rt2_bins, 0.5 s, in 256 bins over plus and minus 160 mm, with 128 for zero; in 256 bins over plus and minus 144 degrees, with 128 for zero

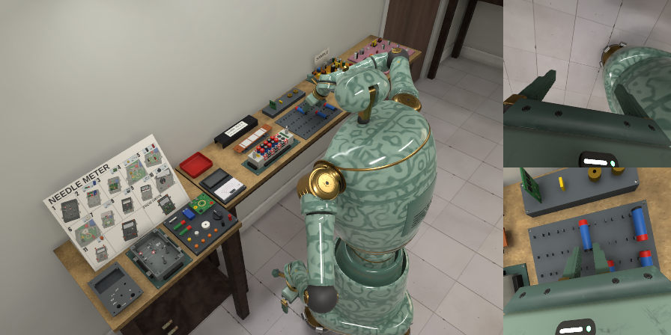R 568 -277 848, 50 0 -87, 0 -100 0, 22. L 109 341 497, 0 0 -100, 1 -100 0, 110. Base. Camera -347 895 1983, 53 -46 -71, -71 -70 -7

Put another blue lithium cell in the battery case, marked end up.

0 127 128 107 128 128 128 204 128 128 128 128 128 128 0 128 128 128
